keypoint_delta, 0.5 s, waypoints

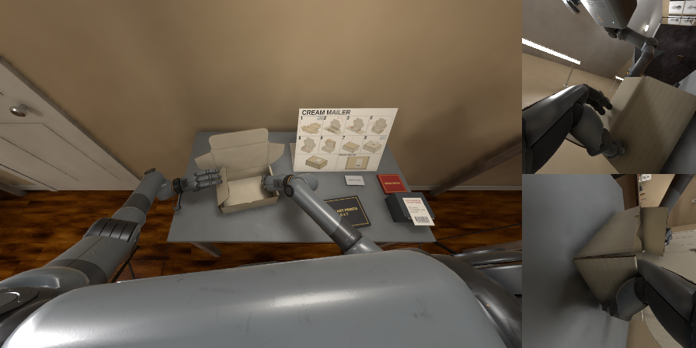R 47 722 404, -8 77 63, -99 0 -12, 4, tips 13 35 123, 24 54 123, 6 56 123, -13 57 120. L -193 644 364, 85 36 37, -46 85 24, 66, tips 17 -5 124, 27 -87 125, 6 -87 125, -16 -89 121. Base. Head -6 58. Camera 1524, 0 85 53, 100 0 0

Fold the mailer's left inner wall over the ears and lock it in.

R500503500496499499505499500t508530487i499491496m500496498r500496499 L506498499489511504499506506t500500500i500500500m500499500r500499500 B500500500
